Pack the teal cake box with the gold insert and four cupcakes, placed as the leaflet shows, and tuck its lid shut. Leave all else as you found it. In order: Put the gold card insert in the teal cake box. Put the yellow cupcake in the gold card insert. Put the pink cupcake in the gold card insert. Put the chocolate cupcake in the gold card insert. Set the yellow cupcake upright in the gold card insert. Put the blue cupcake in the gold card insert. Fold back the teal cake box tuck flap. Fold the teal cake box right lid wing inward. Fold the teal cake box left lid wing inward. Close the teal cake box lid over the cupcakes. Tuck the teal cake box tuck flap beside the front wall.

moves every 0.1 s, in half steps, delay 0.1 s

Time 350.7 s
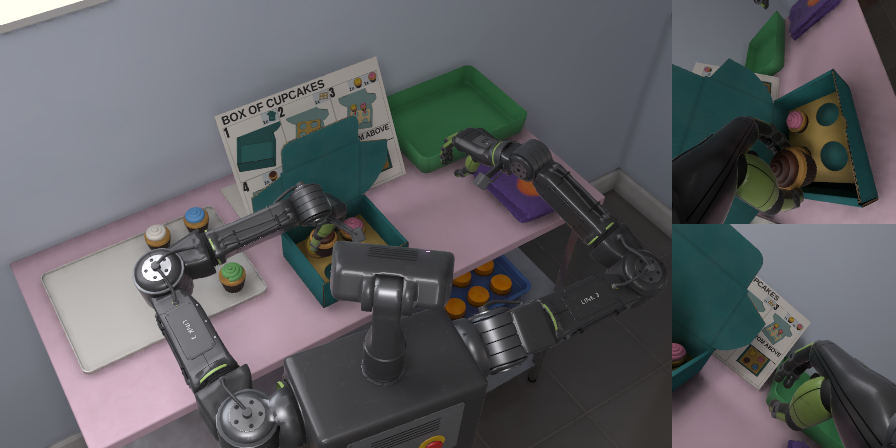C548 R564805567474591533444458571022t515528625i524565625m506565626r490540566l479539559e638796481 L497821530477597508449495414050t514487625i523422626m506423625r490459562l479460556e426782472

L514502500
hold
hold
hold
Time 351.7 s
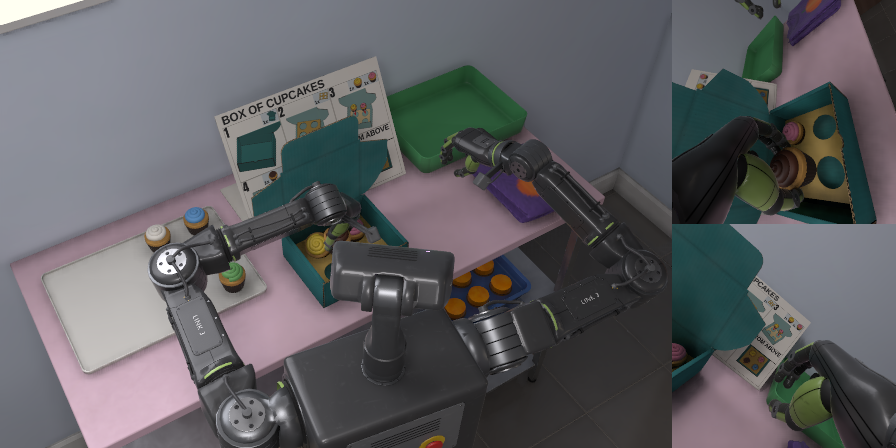C548 R564805567474591533444458571022t515528625i524565625m506565626r490540566l479539559e638796481 L502822531477597508448495414049t514487625i523422626m506423625r490459562l479460556e430782475

hold
L497532494500500502500
L495568493t501497499i501502499
L495584493
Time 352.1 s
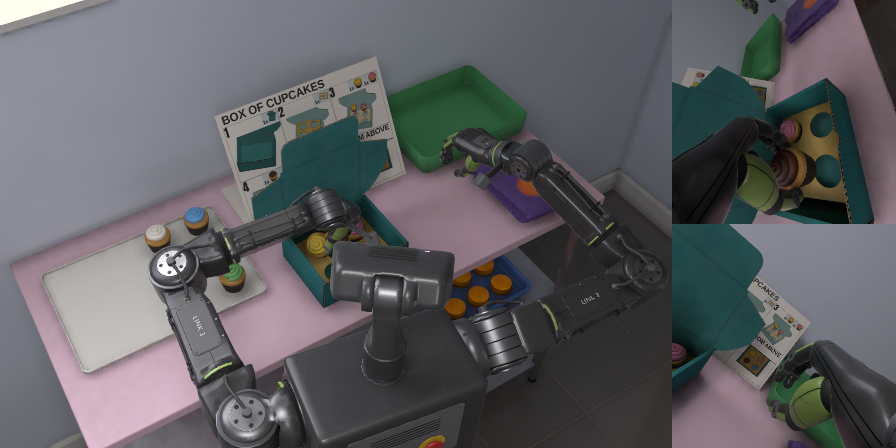C548 R564805567474591533444458571022t515528625i524565625m506565626r490540566l479539559e638796481 L502827531476597508448495415049t514487625i523422626m506423625r490459562l479460556e430784475

L496584496
L498570498
L500550496
L497526492e498508498
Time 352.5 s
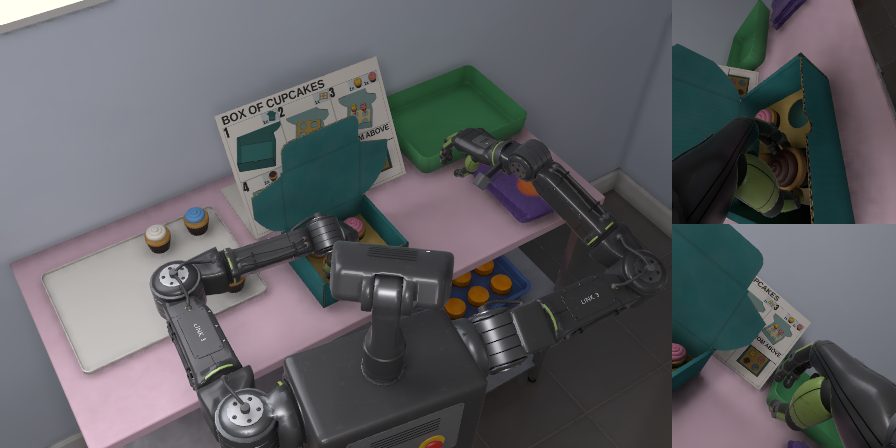C548 R564805567474591533444458571022t515528625i524565625m506565626r490540566l479539559e638796481 L501844530477597508448495414049t515487624i525422625m506423625r490459562l479460556e429794475

L493508491
L493500493
hold
L498500496
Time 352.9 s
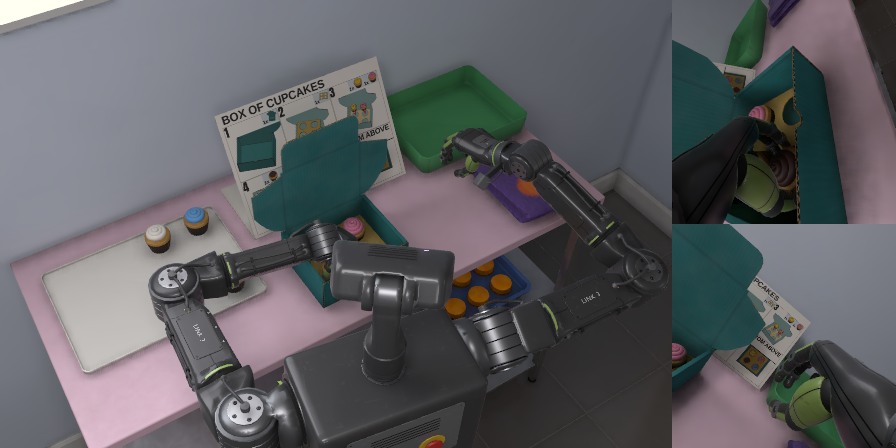C548 R564805567474591533444458571022t515528625i524565625m506565626r490540566l479539559e638795480 L501846529477597509448495415049t515486624i525422625m506423625r490459562l479460556e428795474

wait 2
Lt500499500i500501500m500501500
Lt500501500i500499500m500499500
Lt500504500i500497500m500497500
Lt500506500i500494500m500495500
Lt500509500i500488500m500488500r500500502l500500502
Li499487500m500490500
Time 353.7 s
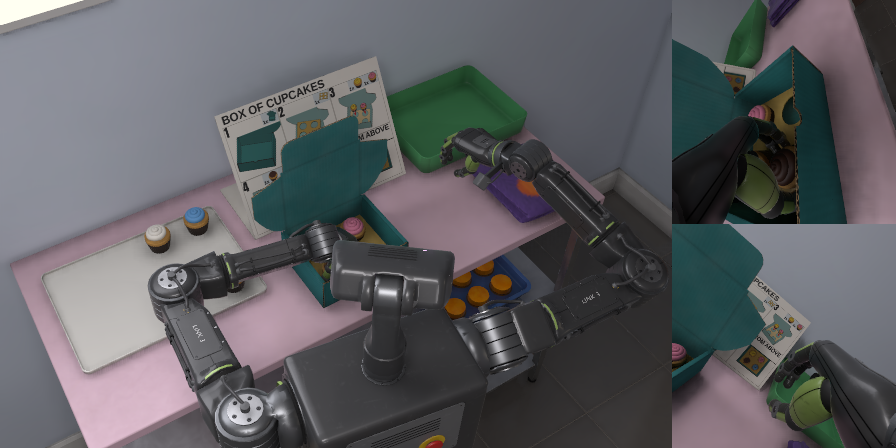C548 R564805567474591533444458571022t515528625i524565625m506565626r490540566l479539559e638795481 L500846529477597509448495414056t515491624i524419625m506419625r490459562l479460556e428795474

Lt500504500i499487500r500500502
Li499491500m500499500r500500502l500500502
Lr500500502
hold
Li501499500l501501501
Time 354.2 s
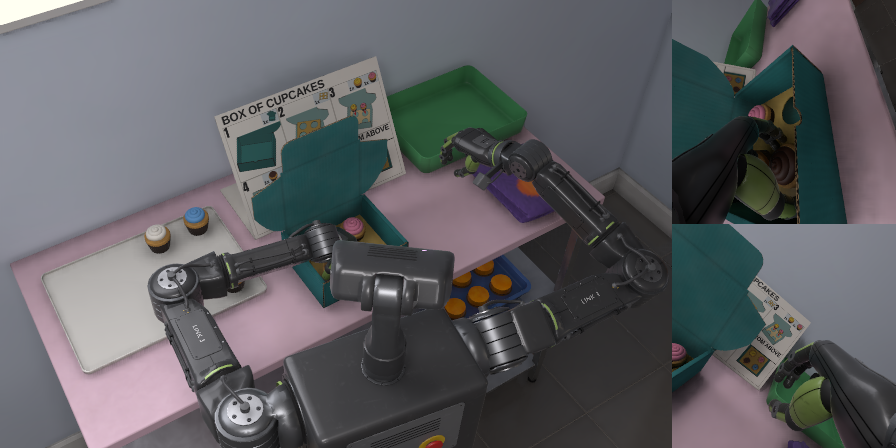C548 R564805567474591533444458571022t515528625i524565625m506565626r490540566l479539559e638795481 L500846529477597509448495414072t515496624i523406625m506411625r490459565l478460559e428795474

L500496498i501500500
L500474498i501501500
L500448498i501503500
L498442502504498502500i500504500
L495452511508498501500
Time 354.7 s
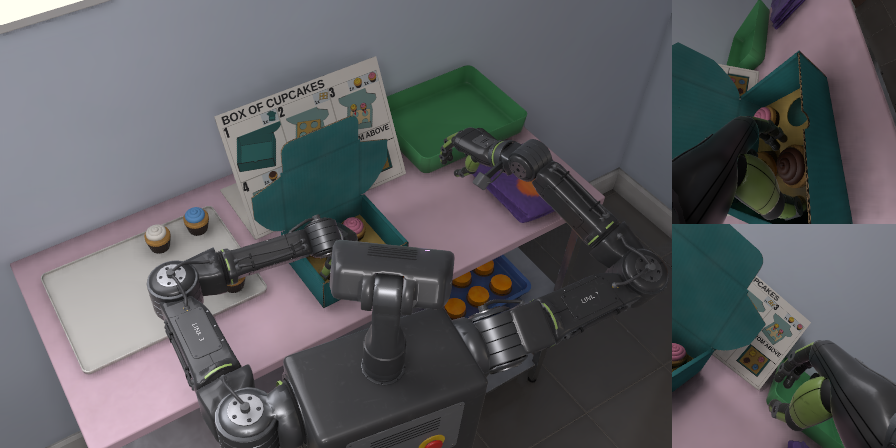C548 R564805567474591533444458571022t515528625i524565625m506565626r490540566l479539559e638795480 L500841529477597508448495414072t515496624i524407625m506411625r490459566l479461560e428793474

L489466525519494504500i500502500
L482476540529490505500
L479484543535488506500
L473490541537486506500
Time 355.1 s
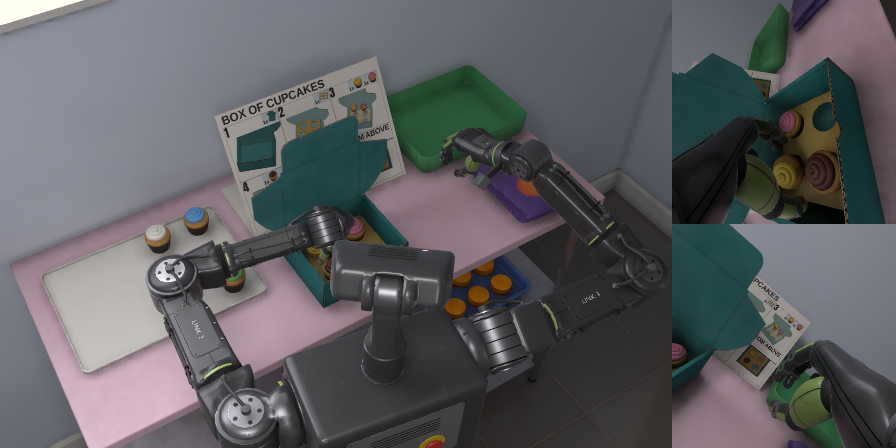C548 R564805567474591533444458571022t515528625i524565625m506565626r490540566l479539559e638795480 L498833536474594520452505412070t515496624i524410625m506411625r490459566l479461560e428789474

L470494536531490505500
L471498527521494504500e493502495
L481498514510496503500e496498498
hold
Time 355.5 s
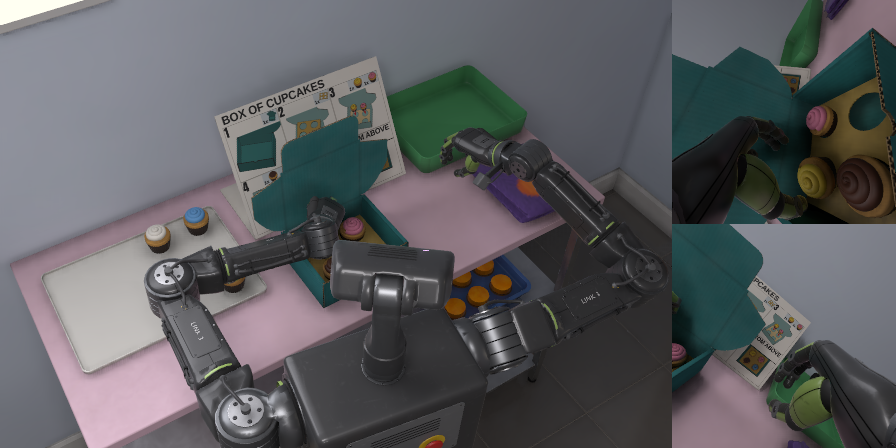C548 R564805567474591533444458571022t515528625i524565625m506565626r490540566l479539559e638796481 L492832545468587538459523412070t515496624i524410625m506411625r490459566l479461560e426791473

L500498498
hold
hold
hold
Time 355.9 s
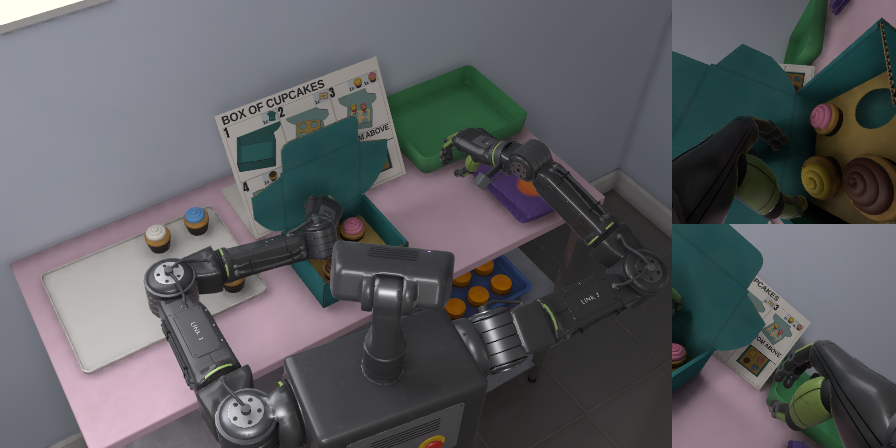C548 R564805567474591533444458571022t515528625i524565625m506565626r490540566l479539559e638796481 L491832546467586539459524412070t515496624i524410625m506411625r490459566l479461560e426791473

L495528494502502498500t500502500i500498500m500498500
L493556495504502496500
L494558497504502498500m500498500
L498544496
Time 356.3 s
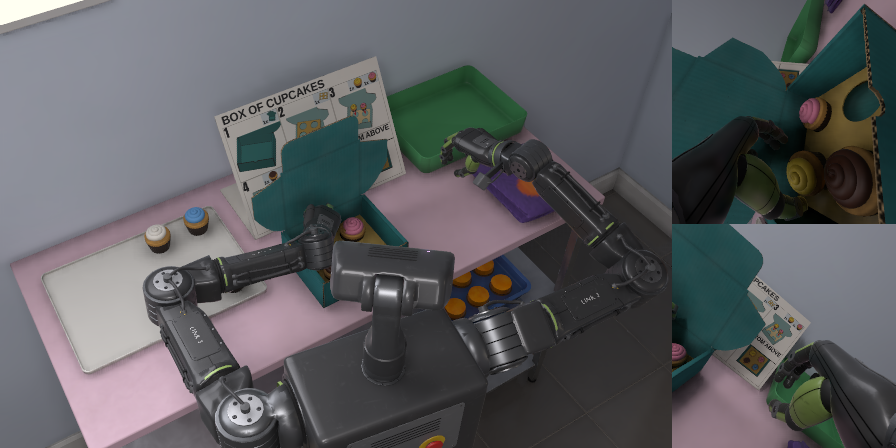C548 R564805567474591533444458571022t515528625i524565625m506565626r490540566l479539559e638796481 L491840545469586540459526413073t515498624i524409625m506409625r490459566l479461560e425796472

L500522496
hold
hold
hold
Lt502493501i500507500m500506500
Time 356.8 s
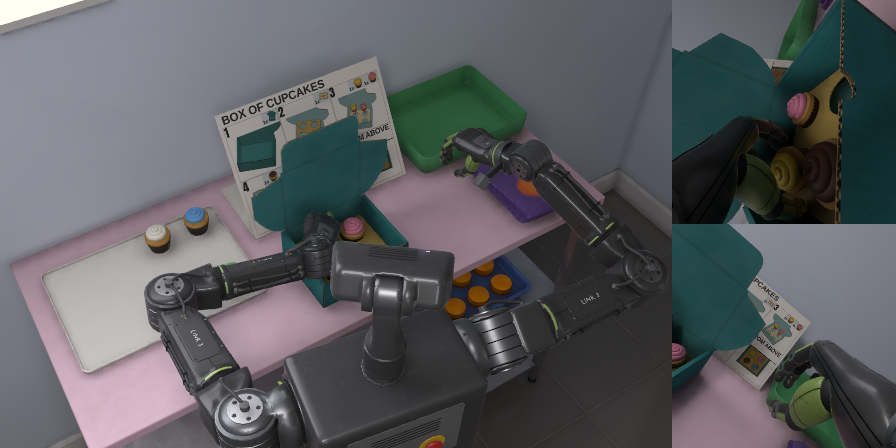C548 R564805567474591533444458571022t515528625i524565625m506565626r490540566l479539559e638796481 L491844545469586541458527413074t514497624i524409625m506409625r490459566l479461560e425800472

Lt502487500i500513500m500512500
Li500513500m500512500
Lt501490500i500505500m500505500
Lt500501500m500501500
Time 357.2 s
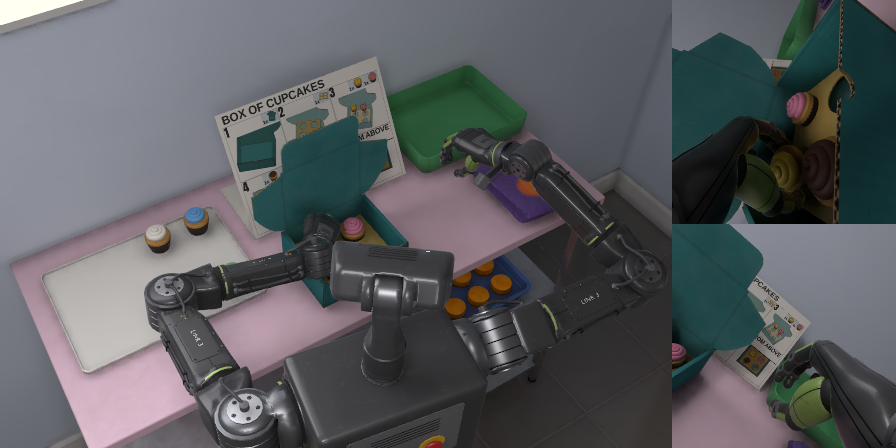C548 R564805567474591533444458571022t515528625i524565625m506565626r490540566l479539559e638796481 L491845545469586541458526413054t515489624i524419625m506420626r490459566l479461560e425800472

Lt500498500i499502500m500501499r500500499l500500499
Lr500500498l500500498
Lt500496500r500500497
Li500502500m500501500r500500497l500500498
Ll500499498
hold
Li500503500m500502500
L497492494494500501500
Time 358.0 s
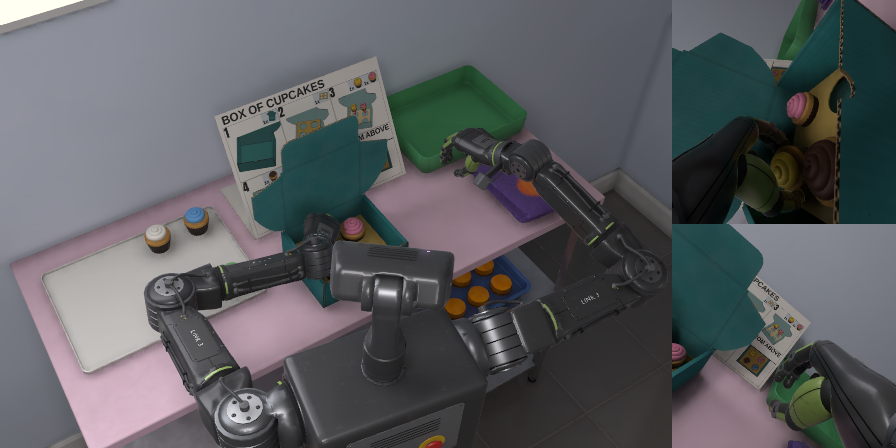C548 R564805567474591533444458571022t515528625i524565625m506565626r490540566l479539559e638796481 L491845545470586541458527413054t515489624i524419625m506421625r490460562l479460556e425800472

L497488490488500503500e505474506
L500490496482500504500
L502496504477500507500
L503502508471500507500
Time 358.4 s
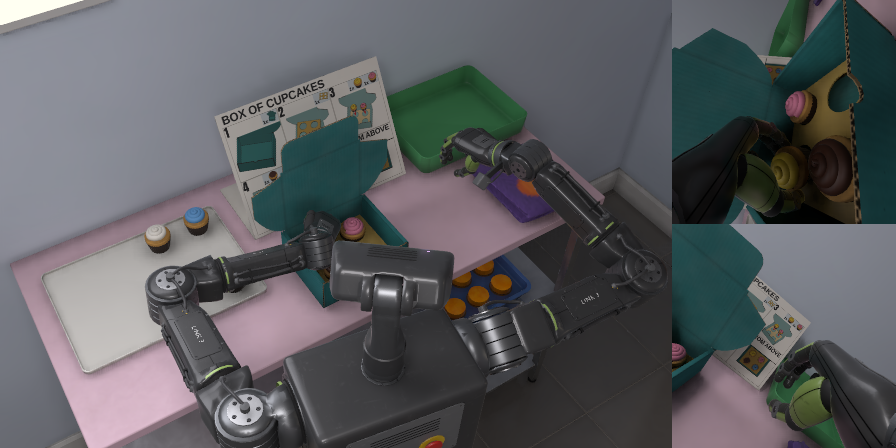C548 R564805567474591533444458571022t515528625i524565625m506565626r490540566l479539559e638796481 L491844544467589532458516411053t515489624i524420625m506421625r490460562l479460556e426796473

L503506510471500507500t500495500l500500499
L501506508473500507500
L498506504474500505500
L498504498482500504500
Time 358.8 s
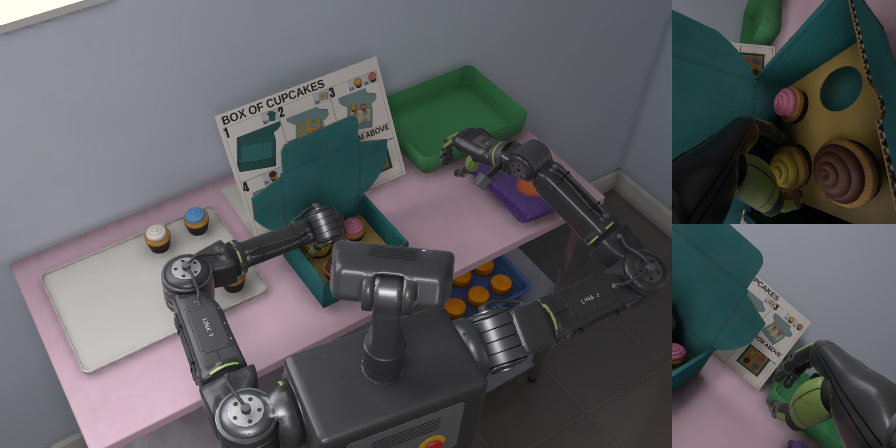C548 R564805567474591533444458571022t515528625i524565625m506565626r490540566l479539559e638796481 L491846546462592512457493410052t515488625i524420625m506421625r490460562l478460556e433792477

L495500494
L495502494498500500500
hold
hold
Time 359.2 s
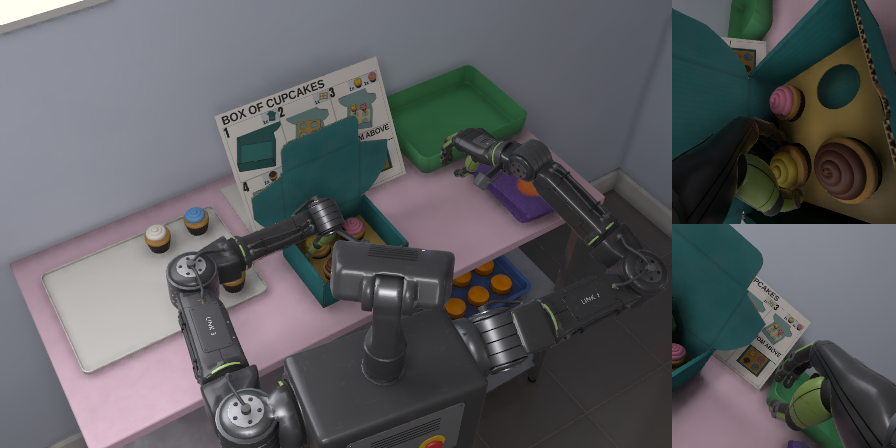C548 R564805567474591533444458571022t515528625i524565625m506565626r490540566l479539559e638796481 L491846546460592506457488410052t514487625i524420625m506421625r490460562l478460556e435792478

L493498495
L491498493
hold
hold
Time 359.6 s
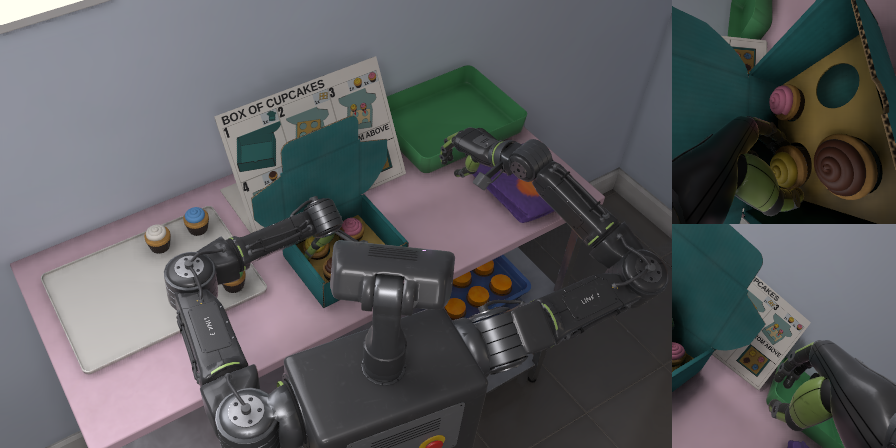C548 R564805567474591533444458571022t515528625i524565625m506565626r490540566l479539559e638796481 L490846545460592506457488410051t514487625i524420625m506421625r490460562l478460556e434792477

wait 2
Lt501499500i500501500
L500498500t500501500i500499500m500500501
L504498502t500502500i500498500m500498500
L506492501t500504500i500495500m500495500
L504462500t500508500i500491500m500491500r500500501l500500501
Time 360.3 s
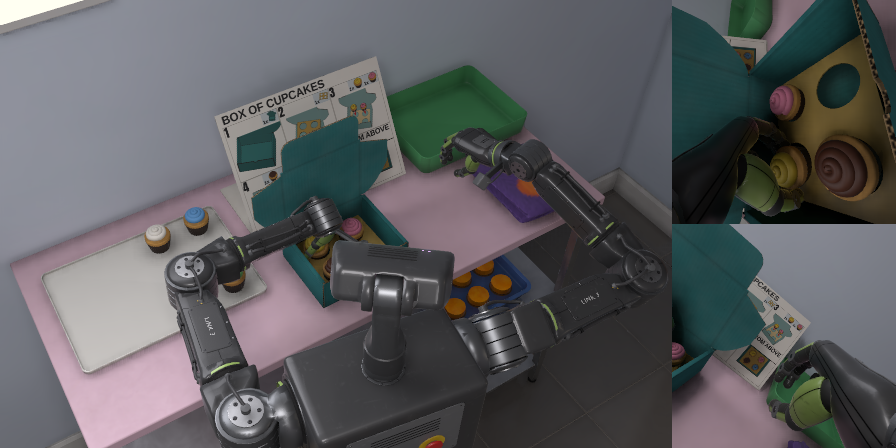C548 R564805567474591533444458571022t515528625i524565625m506565626r490540566l479539559e638796481 L490846545460592506457488410052t515488625i524420625m506421626r490460562l478460556e435792477

L500430496t500506500i500490500r500500502l500500502e500460498
L488424483i500496500m500495500e489454493
L474430469r500500502l500500502
L451438445500496498500r500500502
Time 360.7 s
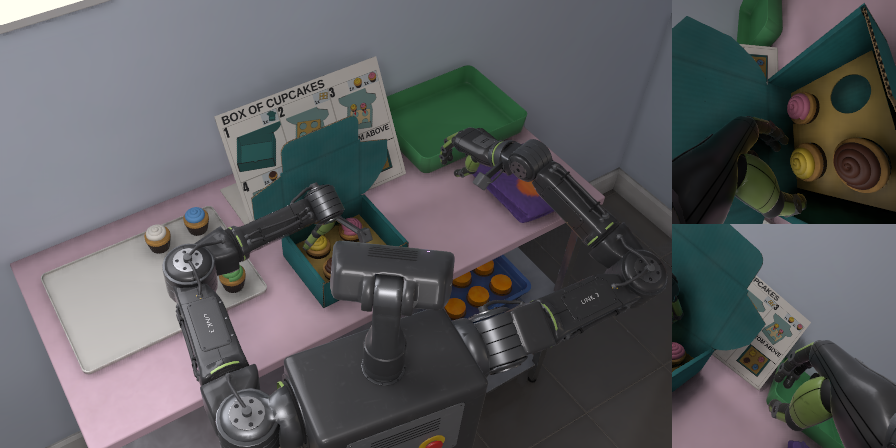C548 R564805567474591533444458571022t515528625i524565625m506565626r490540566l479539559e638796481 L490834545460592506457488410068t514494625i524410626m506412626r490460564l478460557e434785477

L431446425502494496500i500501500
L414454417503490494500l501500501
L404462418503484492500r500500501e409484426
L397468427505482489500
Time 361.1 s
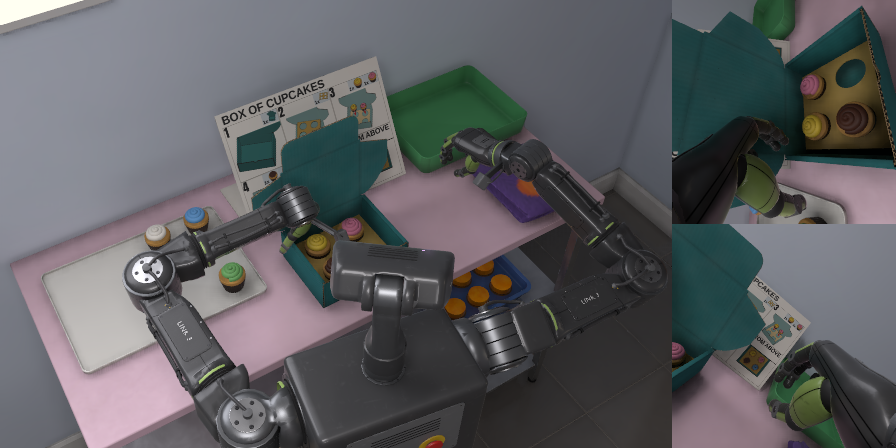C548 R564805567474591533444458571022t515528625i524565625m506565626r490540566l479539559e638796481 L476822530463593507461491408068t514495625i524411626m506411626r490460565l478460559e417780466

L391472442507480487500l500501501
L388478472505478487500
L390482503505478487500
L392488539506476485500
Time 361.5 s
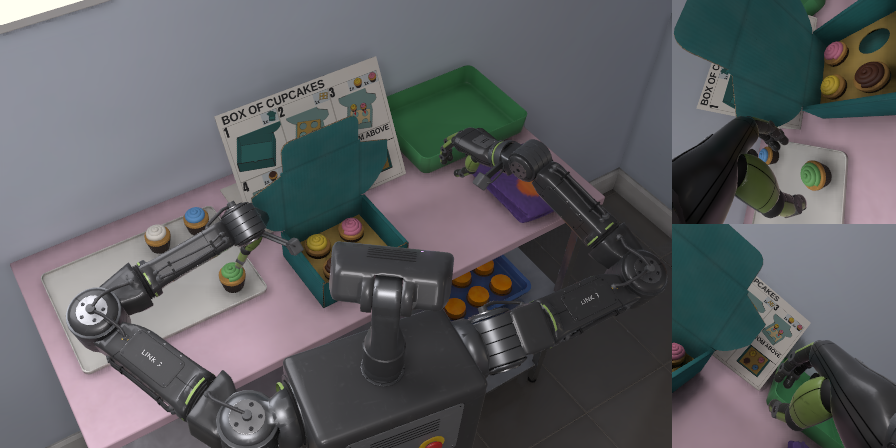C548 R564805567474591533444458571022t515528625i524565625m506565626r490540566l479539559e638796481 L453817519470595506475498403068t514495625i524411626m506411626r490460566l479461560e400780447

L397494566508474485500e490512485
L409500585509474487500e505510511
L423506597509476487500e518510532
L438518606509478487500e530516551
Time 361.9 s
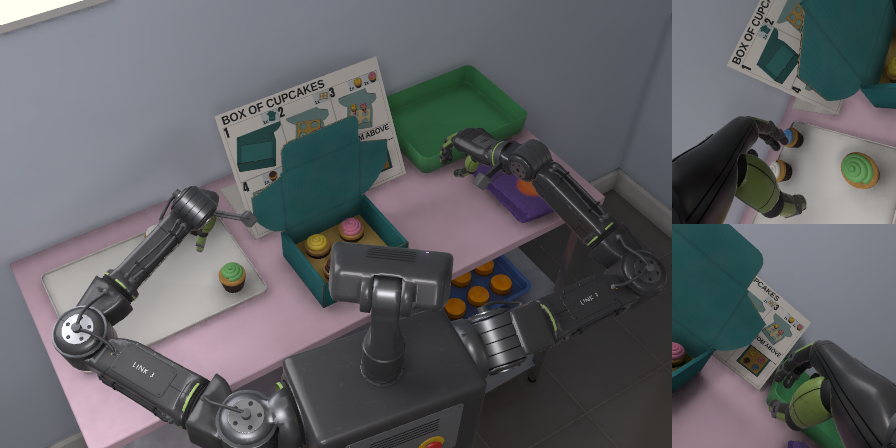C548 R564805567474591533444458571022t515528625i524565625m506565626r490540566l479539559e638796481 L431815533480598506494505400068t514495625i524411626m506411626r490460566l479461560e397784443

L450530608509478489500e541520564
L468546606509480491500e552526571
Re498506502 L485556598509484491500e558530568
L499552577507488493500e553528556
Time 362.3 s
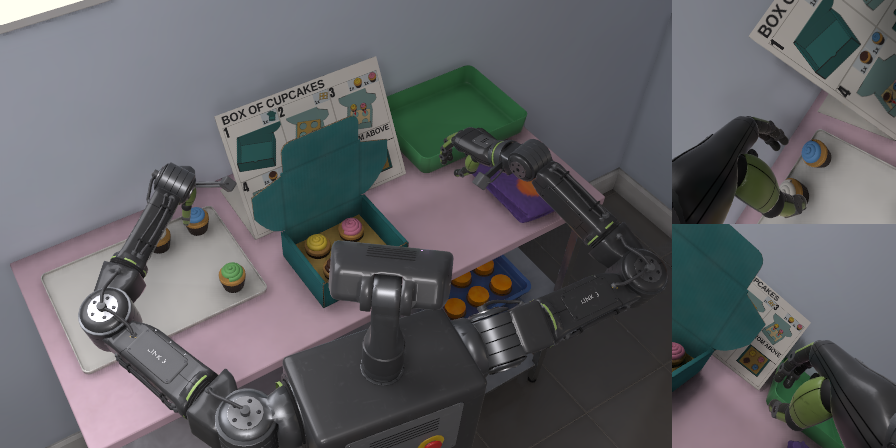C548 R564805567474591533444458571022t515528625i524565625m506565626r490540566l479539559e638796481 L420822557488599508511510401068t514495625i524411626m506411626r490460566l479461560e405787456

L504538554506492497500e545518541
L503524526
hold
hold
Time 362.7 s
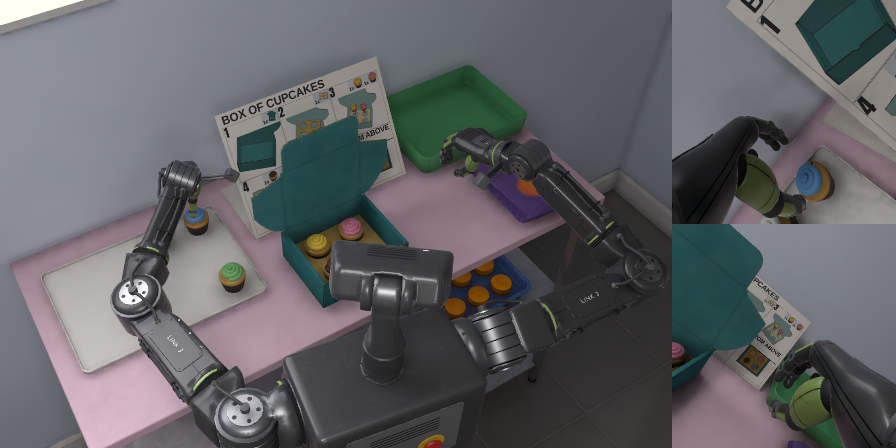C548 R564805567474591533444458571022t515528625i524565625m506565626r490540566l479539559e638795480 L420831569491599510517512402068t514495625i524411626m506411626r490460566l479461560e414792465

hold
L500534496t501503500i500498500m500498500
L499568494
L498572496
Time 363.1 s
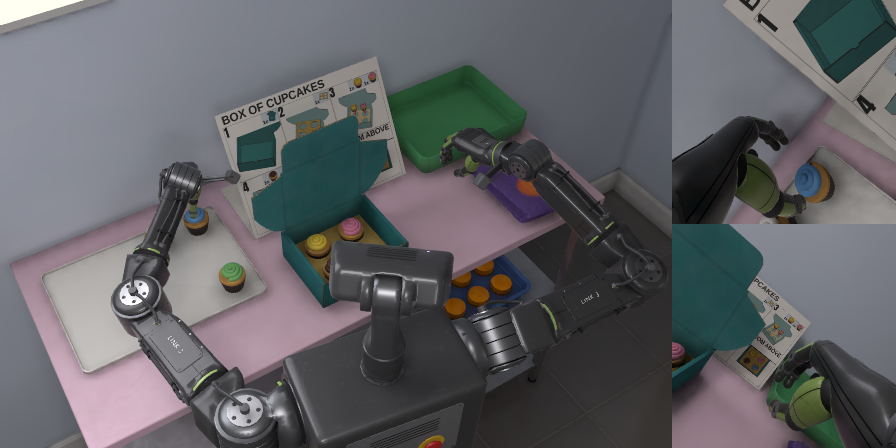C548 R564805567474591533444458571022t515528625i524565625m506565626r490540566l479539559e638795480 L420834569491599511517513402069t515495625i524411626m506411626r490460566l479461560e414793465

L498556498t500501500
L500530496
L500506496
L500498496
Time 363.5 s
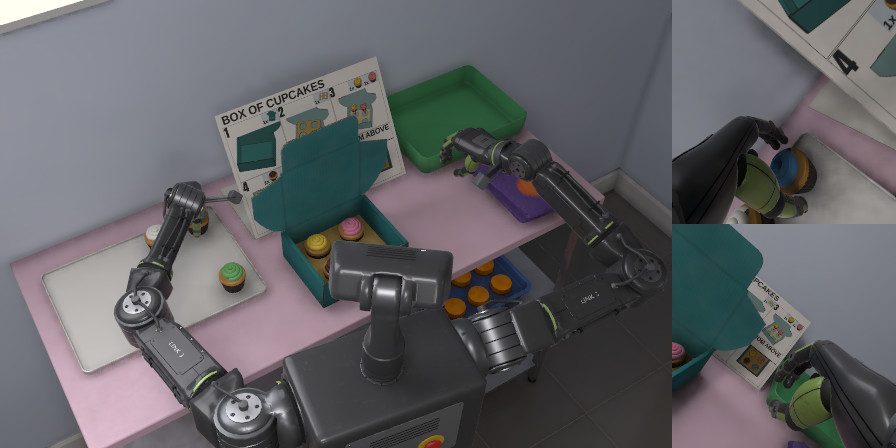C548 R564805567474591533444458571022t515528625i524565625m506565626r490540566l479539559e638795480 L420847569491599511517512402073t515497625i524410626m506410626r490460566l479461560e414800464

L500498498500498500500
hold
hold
Lt500495500i500505500m500506500
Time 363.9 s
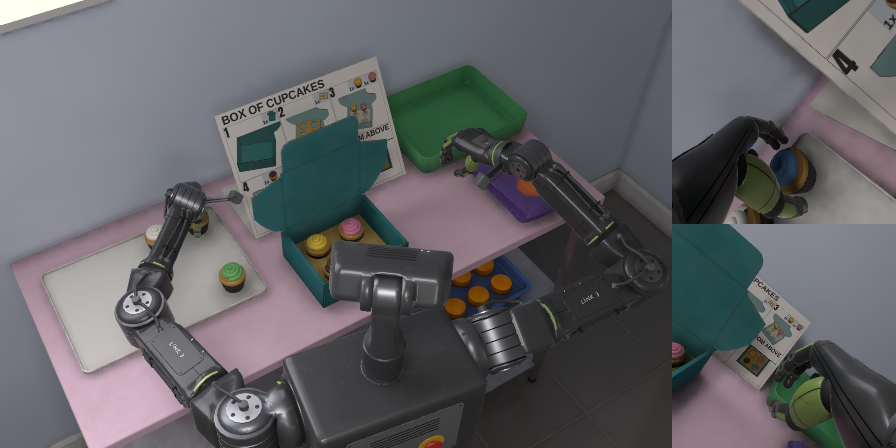C548 R564805567474591533444458571022t515528625i524565625m506565626r490540566l479539559e638795480 L420847569491599511518512402073t515498625i524410626m506410626r490460566l479461560e414800464

L500498496t500489500i500511500m500512500
Lt500489500i500511500m500512500
Lt500490500i500505500m500505500
Lt500502500
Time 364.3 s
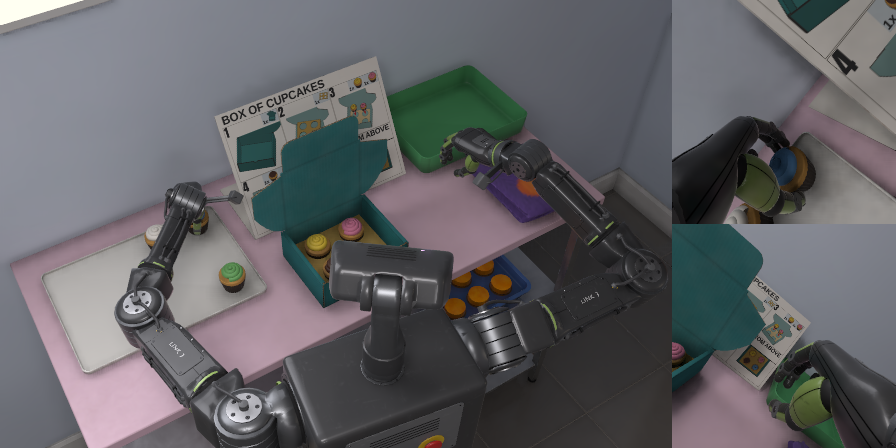C548 R564805567474591533444458571022t515528625i524565625m506565626r490540566l479539559e638795480 L420847569491599511518512402055t515489625i524419626m506419626r490460566l479461560e414800464

Lt500498500i500502500m500502500r500500499l500499499
Lt500499500r500500497l501499498
Lt500497500l501500497
Lm500503499r500500497l500500497
Lt500496499i500502499
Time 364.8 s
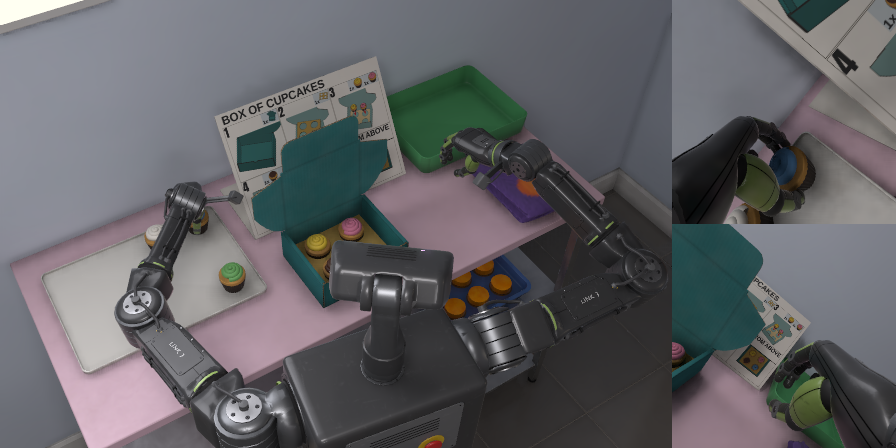C548 R564805567474591533444458571022t515528625i524565625m506565626r490540566l479539559e638795480 L420847569491599511518512402054t515489625i524420626m506421626r490460564l479461558e414800464

hold
L500494498i500502500
L500476498
L497456494
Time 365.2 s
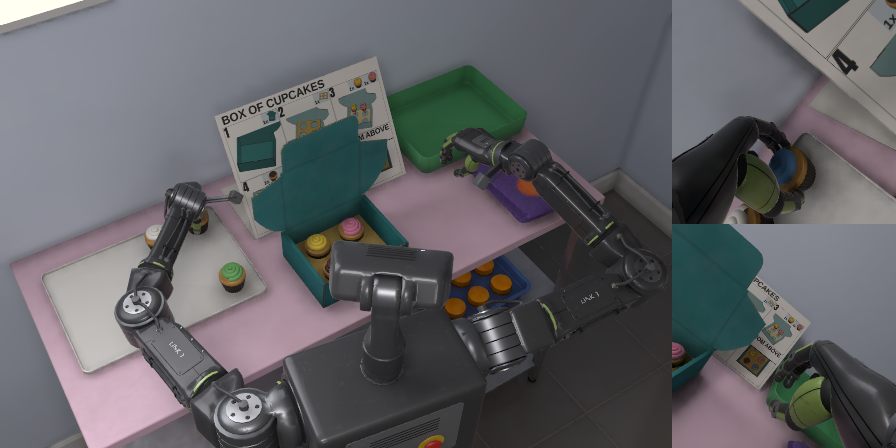C548 R564805567474591533444458571022t515528625i524565625m506565626r490540566l479539559e638795480 L420846569491599511518512402053t515489624i524420625m506422625r490460562l478461556e414800464

L492448483500504500500
L486446469500506500500e471470475
L486442449502508500500
L494436430500512500500
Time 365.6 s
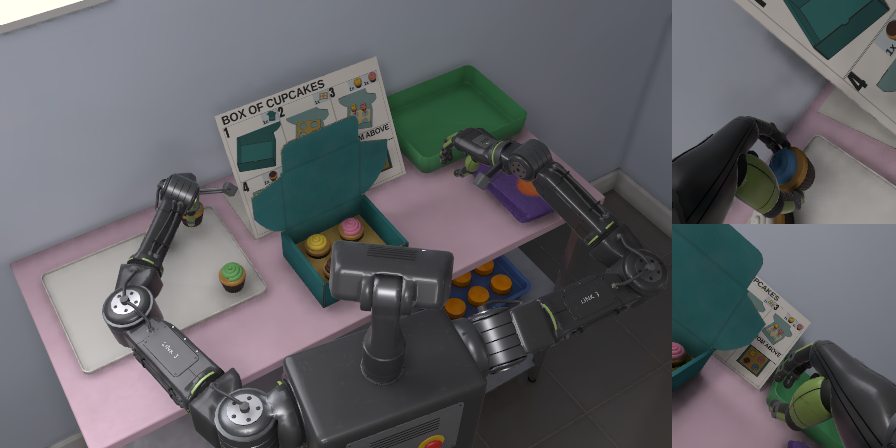C548 R564805567474591533444458571022t515528625i524565625m506565626r490540566l479539559e638796480 L419835565491599512515513402052t515488624i524421626m506422625r490460562l478461556e410795461

L511440418500516498500
L530448412500518498500
L550462412498520500500t500496501i499503500m500503500r499499499
L565470414498522500500e472488453
